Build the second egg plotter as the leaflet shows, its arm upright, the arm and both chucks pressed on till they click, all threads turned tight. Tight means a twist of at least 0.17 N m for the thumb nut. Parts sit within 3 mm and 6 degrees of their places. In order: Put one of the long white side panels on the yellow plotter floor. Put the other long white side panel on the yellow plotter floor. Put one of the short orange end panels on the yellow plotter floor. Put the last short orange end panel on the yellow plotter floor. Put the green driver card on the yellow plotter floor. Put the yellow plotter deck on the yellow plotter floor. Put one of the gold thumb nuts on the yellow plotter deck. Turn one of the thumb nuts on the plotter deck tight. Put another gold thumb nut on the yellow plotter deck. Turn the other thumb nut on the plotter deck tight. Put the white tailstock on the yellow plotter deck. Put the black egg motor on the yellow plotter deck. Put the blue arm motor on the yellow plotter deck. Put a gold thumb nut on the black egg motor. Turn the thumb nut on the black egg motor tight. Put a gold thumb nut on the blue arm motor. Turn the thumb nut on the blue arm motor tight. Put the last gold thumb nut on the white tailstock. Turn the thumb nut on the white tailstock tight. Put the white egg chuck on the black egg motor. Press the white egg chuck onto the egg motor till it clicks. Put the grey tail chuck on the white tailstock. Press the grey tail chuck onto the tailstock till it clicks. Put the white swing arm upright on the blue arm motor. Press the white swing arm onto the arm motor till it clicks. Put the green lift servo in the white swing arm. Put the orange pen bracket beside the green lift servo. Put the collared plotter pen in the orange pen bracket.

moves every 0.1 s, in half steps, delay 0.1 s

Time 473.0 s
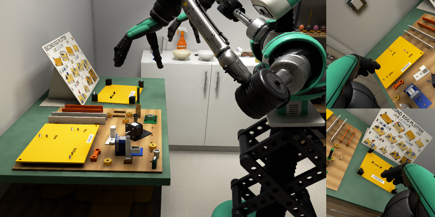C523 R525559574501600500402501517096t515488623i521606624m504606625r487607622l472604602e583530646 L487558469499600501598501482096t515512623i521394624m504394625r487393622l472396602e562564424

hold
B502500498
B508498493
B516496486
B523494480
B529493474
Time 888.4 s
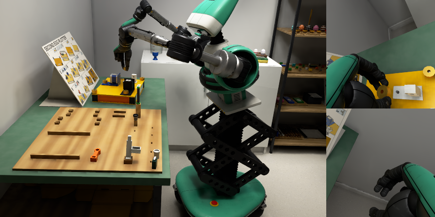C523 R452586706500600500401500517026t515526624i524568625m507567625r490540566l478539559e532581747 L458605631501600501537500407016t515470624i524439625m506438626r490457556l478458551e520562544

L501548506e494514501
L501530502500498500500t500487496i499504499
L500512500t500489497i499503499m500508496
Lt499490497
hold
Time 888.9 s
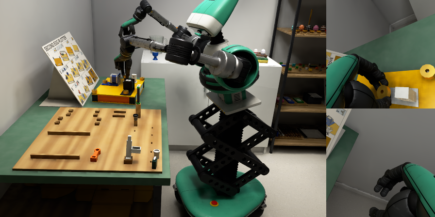C523 R452586706500600500401500517026t515526624i524568625m507567625r490540566l478539559e533581747 L458616633501600501540501408017t515470624i524439625m506438625r490457556l478458551e519565545

Lm499507497
hold
L500502500
L499504498503500501500
L499506498
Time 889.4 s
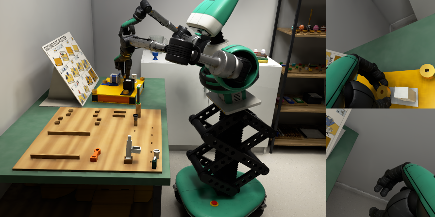C523 R452586706500600500401500517026t515526624i524568625m507567625r490540566l478539559e533581747 L458616633501600501540501408017t515471624i523439625m506438625r490457556l478458551e519565545

L499508498
L500508500
L500508500
L500506500
hold
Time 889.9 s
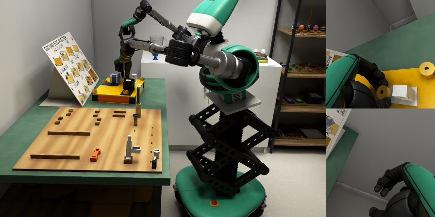C523 R452586706500600500401500517026t515526624i524568625m507567625r490540566l478539559e533581747 L458618633500600502540502408017t515471624i523439625m506438625r490457556l478458551e519567544

hold
L500500500498548501500t500488497m500508497e478552518
L501502502496594502500
L498502501498620501500t500487496i499504499m500509496
L501502502498616501500t500489497i500503499m500507497e467530617
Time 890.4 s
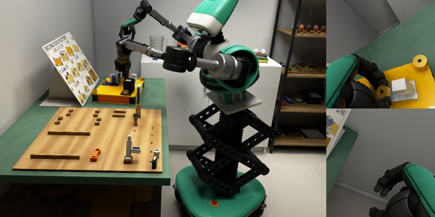C523 R452586706500600500401500517026t515526624i524568625m507567625r490540566l478539559e533581747 L458618633500600501511501401017t515470624i523439625m506438625r490457556l478458551e515575548

L503500501500580500500t499497499i500501500m500502499
L501498502500532500500t499501500i500499500m500499500
L500500500501476506500t499501500m500498500
L502500499501438515500t499501500i500498500m500497500e522478405
L506498499504418520500t499501500i500497500m500497500
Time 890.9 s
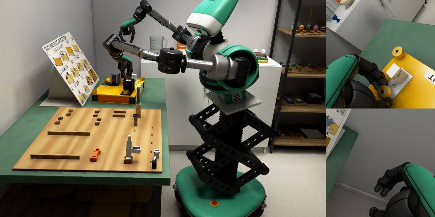C523 R452586706500600500401500517026t515526624i524568625m507567625r490540566l478539559e532581747 L458618633498600501463500407020t516473625i523438625m506438625r490457556l478458551e511579561

L505496502503412523500e542436412
L505496504501408520500
L503496505499406512500i500499500m500498500r500501502l500501501e542382498
L502498504501410506500t500496500i500502500m500502500r500503510l501503509
L498498501502440504500t500495499i500501500m500501500
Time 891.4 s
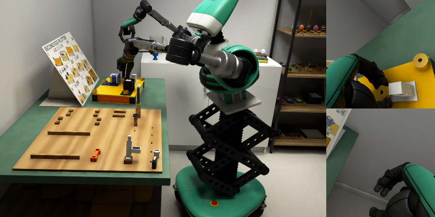C523 R452586705500600500401500517026t515526624i524568625m507567625r490540566l478539559e533581747 L458619633485599494537500407024t515474625i523435625m506435625r490457556l478459551e520562545

L500500500501472502500t500490498i500503499m500504499r500501506l501501505
L500500500500494500500t501485496i499505499m500505498r500499498l500499499
L500498500500502500500t502483495i499506499m500506498r500500497l501500497
L498498501500504500500i499505499m500506498r500500497l501499497
L498498501500510500500t501484495i499506498m500507498r500500497
